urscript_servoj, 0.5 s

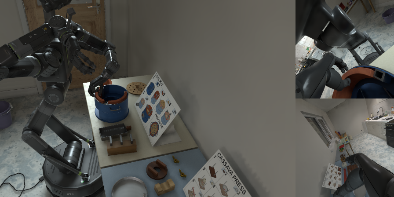R joints 43 121 6 134 77 -93 148, 298 -447 676, 88 -9 -46, -11 -99 -2, 96, tips 15 -12 123, 21 106 124, 4 106 125, -13 107 122, -28 104 102. L joints 48 28 -76 115 94 -84 -88, 195 14 164, -2 -20 -98, 96 26 -7, 23, tips 15 -28 124, 24 -66 125, 7 -66 125, -10 -41 63, -22 -40 56. Torso joints 374. Base. Camera 467 -1378 1194, 4 80 -60, 100 -1 5
servoj([0.7552, 2.1194, 0.1031, 2.3305, 1.3478, -1.6269, 2.5746]) # right
rq_move(0) # right
set_thumb([0.015, -0.012, 0.123]) # right
set_index([0.021, 0.106, 0.124]) # right
set_middle([0.004, 0.106, 0.125]) # right
set_ring([-0.013, 0.107, 0.122]) # right
set_little([-0.028, 0.104, 0.102]) # right
servoj([0.8445, 0.4954, -1.3299, 2.0132, 1.6419, -1.4611, -1.5279]) # left
rq_move(194) # left
set_thumb([0.015, -0.028, 0.124]) # left
set_index([0.024, -0.066, 0.125]) # left
set_middle([0.007, -0.066, 0.125]) # left
set_ring([-0.010, -0.041, 0.063]) # left
set_little([-0.022, -0.040, 0.056]) # left
set_torso([0.374])
set_base([0.000, 0.000, 0.0000])

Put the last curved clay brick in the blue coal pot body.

servoj([0.7549, 2.1199, 0.1040, 2.3307, 1.3484, -1.6271, 2.5750]) # right
servoj([0.8818, 0.5295, -1.2806, 2.0793, 1.7039, -1.4866, -1.4804]) # left
rq_move(162) # left
set_thumb([0.015, -0.022, 0.125]) # left
set_index([0.024, -0.072, 0.125]) # left
set_middle([0.007, -0.072, 0.125]) # left
set_ring([-0.010, -0.041, 0.065]) # left
set_little([-0.022, -0.040, 0.058]) # left
